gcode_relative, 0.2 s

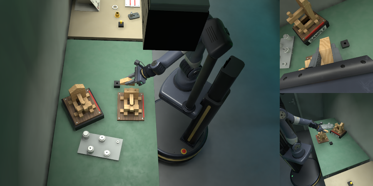R 309 330 197, 60 43 -68, 57 -82 -1, 30. Base. Camera -203 1100 1620, 24 -45 -86, -81 -58 8

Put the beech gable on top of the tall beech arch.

G91 G1 X-28.0 Y3.7 Z-6.3 A-1.4 B1.0 C1.2 S17.3
